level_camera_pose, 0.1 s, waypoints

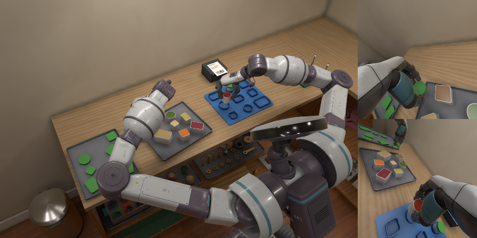R 244 1125 1123, 0 100 1, -94 0 35, 35, tips 21 31 153, 33 85 155, 9 87 155. L -187 1120 970, 0 100 0, 98 0 -20, 43, tips 22 -24 153, 34 -89 155, 9 -87 155. Base. Camera 1248, -1 76 65, 100 1 0
R561781531500600501406500535035t500500500i500500500m500500500 L453780493500600500598500480043t500500500i500500500m500500500 B500500500

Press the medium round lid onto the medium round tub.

R579782532501600500407501537021t503533490i498483496m500484495 L472780498501600500594499466029t500492499i499503500m500504499
